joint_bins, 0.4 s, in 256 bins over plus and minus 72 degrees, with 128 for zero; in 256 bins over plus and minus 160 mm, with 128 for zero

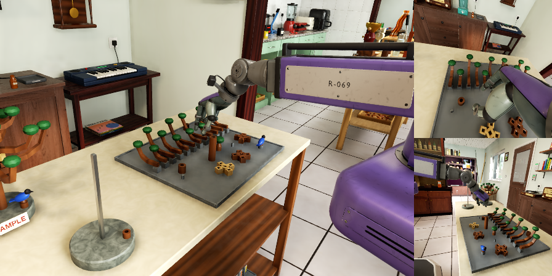R joints -4 82 13 13 -47 15, 642 103 153, -4 37 -93, 98 -16 -10, 17, tips 15 22 122, 16 73 123, 7 36 87, -9 32 78, -18 32 70. Torso joints 706. Base. Camera -75 624 531, 72 -55 -42, -59 -81 5

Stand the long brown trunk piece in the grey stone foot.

142 120 141 154 138 101 47 128 128 128 128 128 128 128 128 128 128 128 128 128 128 128 128 128 128 128
